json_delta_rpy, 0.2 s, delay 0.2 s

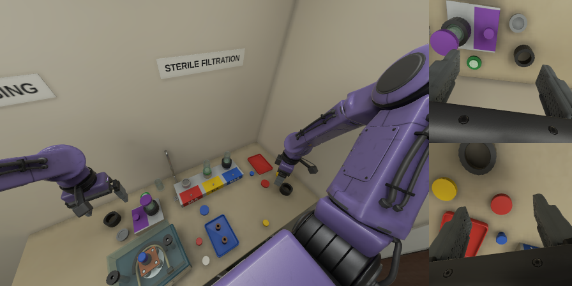R 299 -498 119, 0 1 -100, -46 89 1, 76. L 471 161 232, 0 0 -100, 7 100 0, 94. Base. Camera 122 -41 696, 63 -36 -69, -50 -87 0

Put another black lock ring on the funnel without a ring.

{"right": {"position": {"x": -3.6, "y": -4.4, "z": -15.1}, "rotation": {"roll": 0.0, "pitch": 0.0, "yaw": -0.2}}}
